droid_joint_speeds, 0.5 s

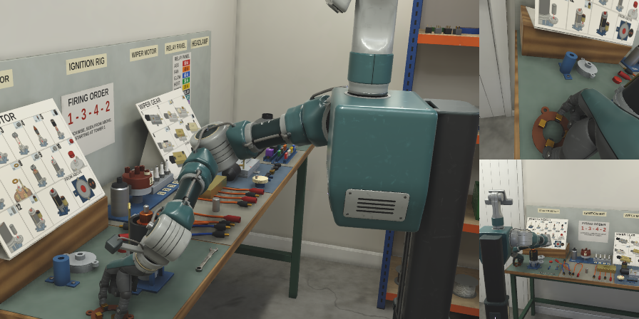R joints 70 20 -105 100 28 -89 144, 532 11 17, 22 21 -95, 70 -71 0, 37, tips 16 11 124, 16 81 126, 7 44 70, -10 40 62, -21 39 56. Torso joints 780. Base. Camera 158 1017 656, 11 -95 -28, -99 -13 4

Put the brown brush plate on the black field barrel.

[0.12, 0.03, 0.04, 0.13, 0.12, -0.09, -0.02, 0.77, 0.000, 0.000, 0.000, 0.000, 0.000, 0.000, 0.000, 0.000, -0.009, 0.000, 0.001, -0.009, -0.002, 0.001, -0.005, 0.000, 0.000, 0.000, 0.000]
